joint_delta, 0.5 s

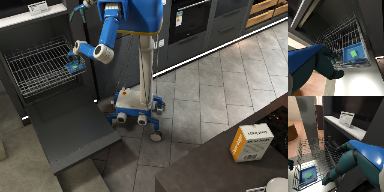R joints 11 14 -25 139 16 -91 57, 441 -13 1149, 5 56 -83, 100 -7 1, 96, tips 15 -12 123, 21 106 124, 4 106 125. L joints -5 69 -33 127 23 -43 43, 402 268 954, 2 -1 -100, -96 29 -3, 37, tips 15 -19 124, 21 -72 125, 4 -72 125. Torso joints 799. Base. Camera -360 1753 2167, 11 -70 -71, -99 -15 0

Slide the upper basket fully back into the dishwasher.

R499501501500501501499500 L478458470405461592462491t500492499i500505500m500503500 B500500500
